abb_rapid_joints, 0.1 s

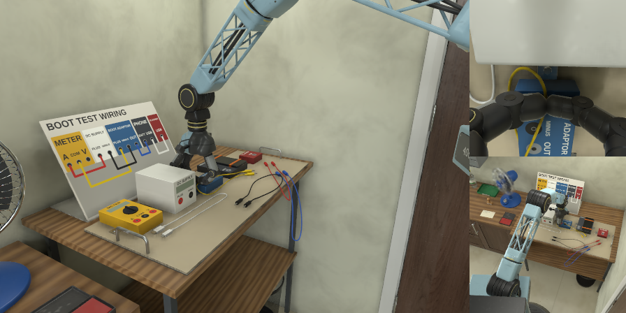R joints 21 60 -1 77 0 42 -5, 807 -299 42, 2 -2 -100, 96 -29 2, 0, tips 0 -12 158, 30 114 166, 0 7 161, -30 114 166. Torso joints 596. Base. Camera 449 605 452, 24 -92 -32, -97 -26 0
MoveAbsJ [21.2,60.1,-0.6,77.1,-0.3,41.6,-4.5], vmax, fine, tool0;
g_MoveTo 0.0;
Set_thumb [0.0,-11.9,158.3];
Set_index [30.3,113.5,166.4];
Set_middle [0.0,6.7,160.9];
Set_ring [-30.3,113.5,166.4];
Set_torso [596.4];
Set_base [0.0,0.0,0.0];

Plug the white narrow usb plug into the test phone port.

MoveAbsJ [21.2,60.2,-0.6,77.0,-0.3,41.6,-4.5], vmax, fine, tool0;
Set_thumb [0.0,-8.4,156.5];
Set_index [30.3,111.7,167.8];
Set_middle [0.0,-0.1,157.3];
Set_ring [-30.3,111.7,167.8];
Set_base [-0.1,0.0,0.0];
